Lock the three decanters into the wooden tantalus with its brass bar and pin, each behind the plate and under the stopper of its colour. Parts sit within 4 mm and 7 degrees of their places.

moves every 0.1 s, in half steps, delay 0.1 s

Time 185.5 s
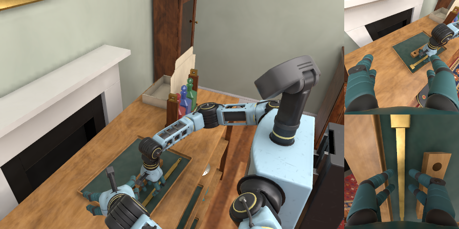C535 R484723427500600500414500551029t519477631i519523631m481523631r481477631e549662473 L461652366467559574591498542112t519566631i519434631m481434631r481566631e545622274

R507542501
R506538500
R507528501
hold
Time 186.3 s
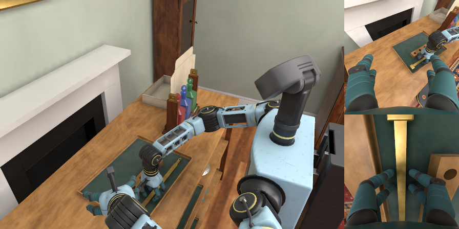C535 R484731427501600500414501551028t519478631i519522631m481522631r481477631e549665471 L461652366467559574591498542112t519566631i519434631m481434631r481566631e545622274

R506502500t500506500i500495500m500495500r500505500
Rt500506500i500495500m500495500r500505500
Rt500506500i500495500m500495500r500505500
Rt500501499i500498500m500499500r500505500
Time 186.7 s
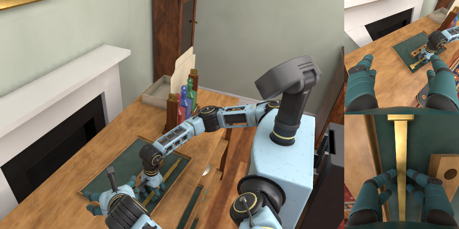C535 R484731427501600500414501551016t519484632i519517631m481516631r481484631e549665471 L461652366467559574591498542112t519566631i519434631m481434631r481566631e545622274

Rt500507497i500492497m500492497r500507497
Rt500516492i500478489m500478489r500521489
Rt500525487i500467480m500467480r500533480
Rt500526486i500465478m500465478r500535478
hold
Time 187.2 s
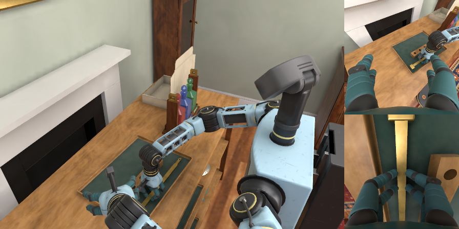C535 R484731427501600500414501551011t519487631i519514630m481514630r481486630e549665471 L461652366467559574591498542112t519566631i519434631m481434631r481566631e545622274

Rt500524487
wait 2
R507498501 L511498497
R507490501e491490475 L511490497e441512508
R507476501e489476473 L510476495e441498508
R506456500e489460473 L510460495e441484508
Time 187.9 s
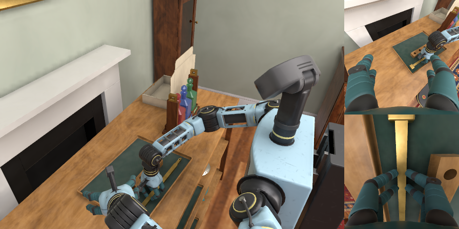C535 R484731428501600500414501551011t519487630i519514630m481514630r481487630e549665471 L461651366467559573591498542112t519566631i519434631m481434631r481566631e545622274

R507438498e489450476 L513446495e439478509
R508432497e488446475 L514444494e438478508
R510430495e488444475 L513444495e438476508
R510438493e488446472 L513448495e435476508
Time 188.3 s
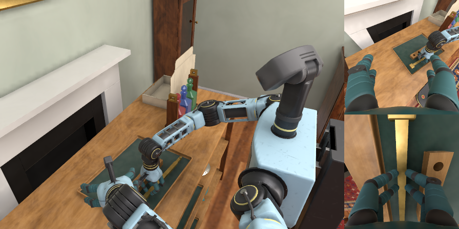C535 R484722428501600500415501552011t519487630i519514631m481508628r481493628e549658472 L461643366467559573591498542112t519566631i519434631m481434631r481566631e546615274

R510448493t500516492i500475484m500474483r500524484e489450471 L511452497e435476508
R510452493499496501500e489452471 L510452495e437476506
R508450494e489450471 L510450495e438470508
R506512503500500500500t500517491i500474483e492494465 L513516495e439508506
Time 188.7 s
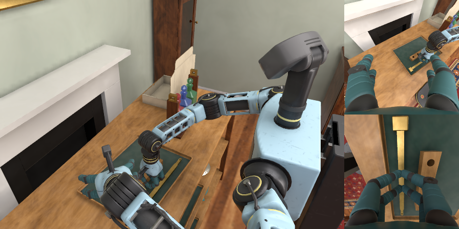C535 R484713428501600500414501551000t519495627i519505627m481506627r481496627e549649472 L461635366467559574591498542112t519566631i519434631m481434631r481566631e546607274

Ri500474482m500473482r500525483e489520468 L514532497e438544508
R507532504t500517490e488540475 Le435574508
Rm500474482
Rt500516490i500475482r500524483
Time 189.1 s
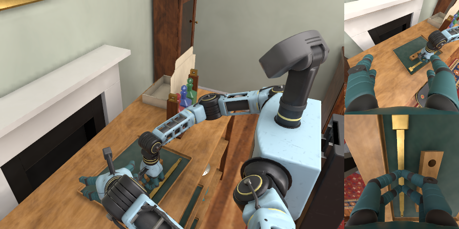C535 R484716428501600500414501552000t519496628i519505628m481506628r481496627e549650472 L461638366467559574591498542112t519566631i519434631m481434631r481566631e546607274

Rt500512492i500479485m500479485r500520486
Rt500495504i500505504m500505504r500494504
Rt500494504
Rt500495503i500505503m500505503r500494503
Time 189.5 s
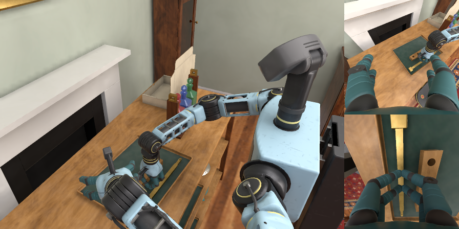C535 R484716428501600500415501552000t519493629i519507629m481507629r481494629e549651472 L462637366467559574591498542112t519566631i519434631m481434631r481566631e546610274

Rt500500501i500500501m500500501r500498502
R507504498t500485500i500515500m500515500r500485501
R508512497t500485500i500515500m500515500r500485500
R508520497m500513500r500487500
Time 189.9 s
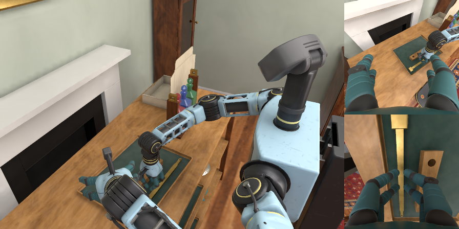C535 R484717428501600500414501552015t519484632i519515631m481515631r481485631e549651472 L461637366467559574591498542112t519566631i519434631m481434631r481566631e546610274

R508526497i500506500
R507528496500498503500t500499500m500502500r500498500
R508528497
R507530498t500501500m500499500
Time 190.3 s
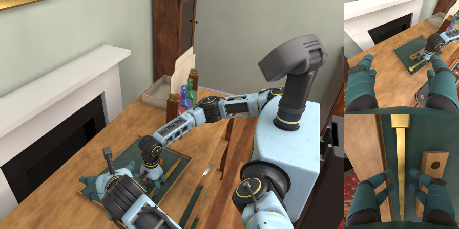C535 R484721427501600500414500551032t519476631i519524631m481524631r481476631e550653471 L461637366467559574591498542112t519566631i519434631m481434631r481566631e546610274

R507530498i500499500r500501500
R507532498t500501500
R508532497
R508532497
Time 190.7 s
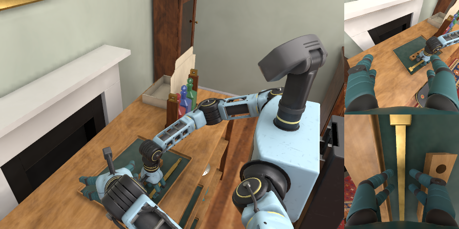C535 R484726427500600500414500551030t519476631i519523631m481524631r481476631e550655470 L461637366467559574591498542112t519566631i519434631m481434631r481566631e546610274

R508532497
R508526497500498503500
hold
hold
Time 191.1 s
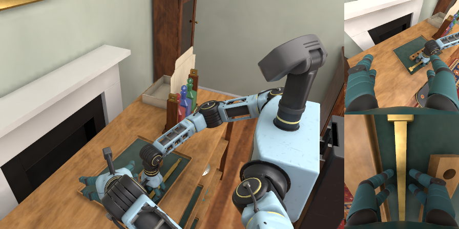C535 R484731427500600500414500551030t519477631i519523631m481523631r481477631e550657468 L461637366467559574591498542112t519566631i519434631m481434631r481566631e546610274

hold
hold
hold
Rt500505500i500495500m500495500r500505500
hold
